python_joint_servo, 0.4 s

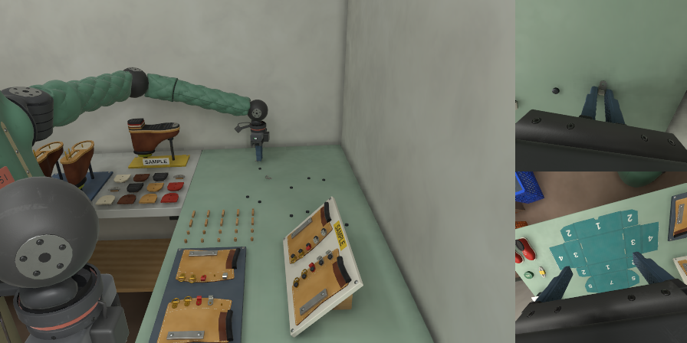R joints 5 105 1 122 106 -87 31, 548 -539 324, 0 0 -100, 0 100 0, 110. L joints 74 79 -90 81 89 -74 -9, 695 783 19, 0 0 -100, 19 98 0, 15. Torso joints 636. Base. Camera 734 -809 707, -3 90 -43, 100 1 -4
right.servo_j([0.096, 1.830, 0.010, 2.127, 1.845, -1.522, 0.539])
right.gripper.move(0.110)
left.servo_j([1.297, 1.373, -1.570, 1.413, 1.561, -1.290, -0.155])
left.gripper.move(0.015)
torso.move(0.636)
base.move(0.000, 0.000, 0.000)

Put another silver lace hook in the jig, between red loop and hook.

left.servo_j([1.293, 1.372, -1.570, 1.410, 1.562, -1.288, -0.149])
left.gripper.move(0.000)
base.move(0.000, 0.000, -0.001)
